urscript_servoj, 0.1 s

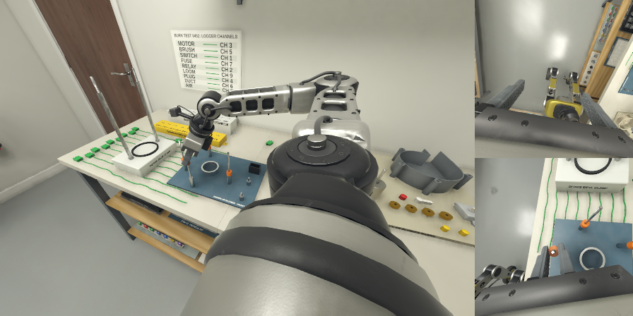R joints 77 97 -84 116 -91 55 0, 403 -409 141, 44 16 -88, 34 -94 0, 17. L joints 156 40 -110 104 -37 103 -119, 299 164 442, 0 0 -100, 0 -100 0, 110. Torso joints 399. Base. Head -66 38. Camera 75 -79 485, 32 -72 -61, -91 -41 0
servoj([1.3412, 1.6908, -1.4600, 2.0306, -1.5934, 0.9612, -0.0046]) # right
rq_move(215) # right
servoj([2.7185, 0.7025, -1.9231, 1.8119, -0.6500, 1.8053, -2.0774]) # left
rq_move(0) # left
set_torso([0.399])
set_base([0.000, 0.000, 0.0000])
set_head([-1.1530, 0.6621])

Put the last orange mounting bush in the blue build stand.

servoj([1.2810, 1.6726, -1.5129, 2.0145, -1.6450, 0.8578, 0.0055]) # right
rq_move(254) # right
set_head([-1.1519, 0.6618])
